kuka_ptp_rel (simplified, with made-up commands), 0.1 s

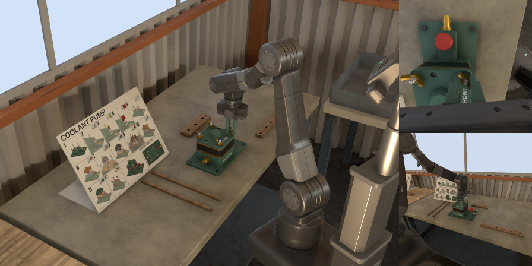R joints 6 30 88 0 61 59, 516 -115 120, 0 1 -100, -91 -42 0, 15. Torso joints 444. Base. Camera -618 1030 1169, 63 -55 -55, -65 -76 1

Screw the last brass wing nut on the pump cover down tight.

GRIP(29.8)
